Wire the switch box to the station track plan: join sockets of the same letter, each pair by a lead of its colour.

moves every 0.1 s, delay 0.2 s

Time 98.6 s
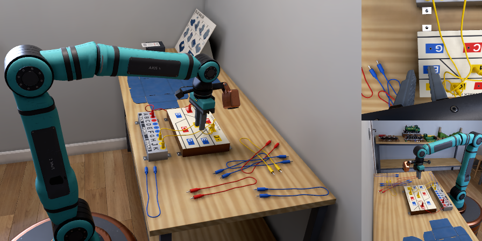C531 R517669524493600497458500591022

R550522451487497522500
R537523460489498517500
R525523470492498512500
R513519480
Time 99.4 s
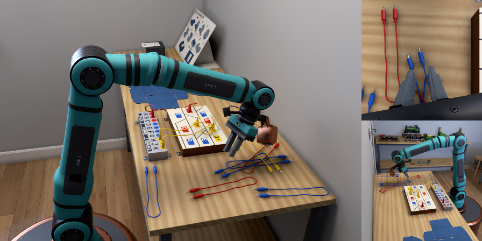C531 R539681501460589479454500589022

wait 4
R499499501
R498499501
hold
hold
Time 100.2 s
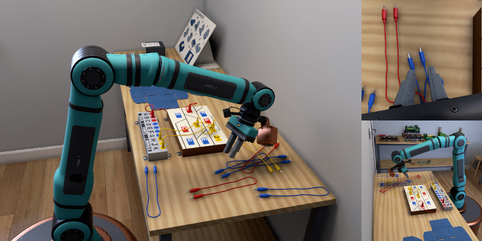C531 R539682501460589479454500589022

R499499501
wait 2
R496507498500499500500
R492515496500498500500
R488525494500497501500
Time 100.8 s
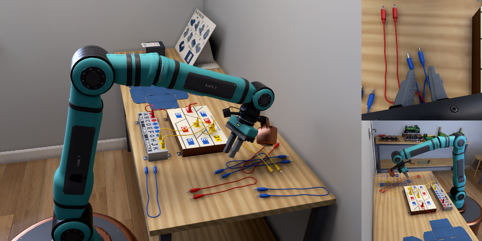C531 R539682501460589479454500589022

R486531493
R485532493
R486530493500499500500
R488523494
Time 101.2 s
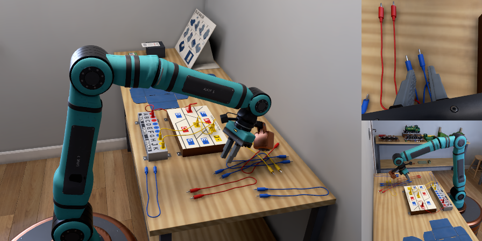C531 R537687500460589478452500588022

R491516496
R495509498
R497504499
hold
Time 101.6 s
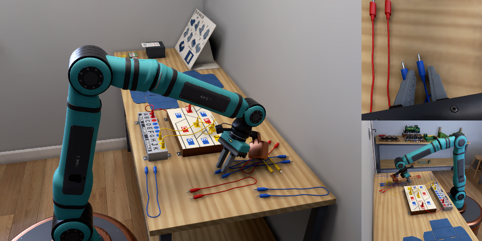C531 R533696498460589478451500587022

R498500500500500500478
R499499500
hold
hold
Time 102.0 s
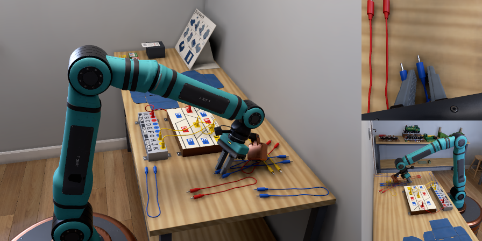C531 R532698498460589478451500587012

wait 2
R499492500
R498483500
R496468502
R493455506501501498500
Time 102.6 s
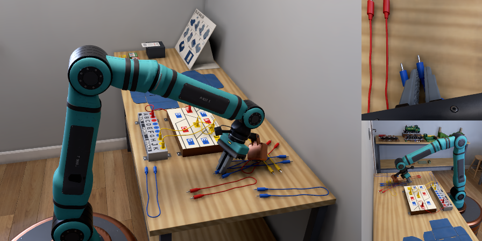C531 R532698498460589478451500587011

R487445515504502492500
R480441523509503484500
R474447530513504476500
R471455534516505470500
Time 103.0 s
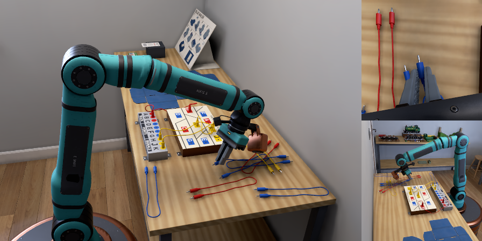C531 R531689499461589478451500587011

R470467537518506467500
R470476538519506465500
R470484538519506463500
R471490537518506462500
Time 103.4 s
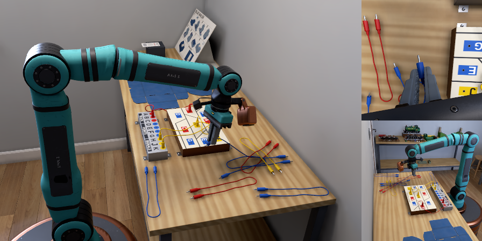C531 R523672509488599493455501590011

R472496535518506462500
R475502534517506463500
R479512530515505466500
R484520526512504471500
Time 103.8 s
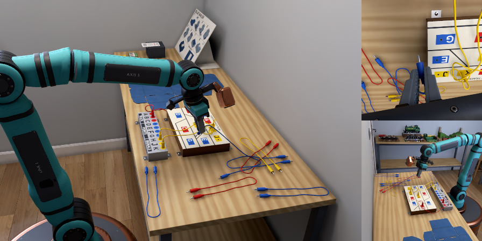C531 R515668521527596510462501592011

R490526519509502480500
R495527513
R498521507503500495500
R499514503
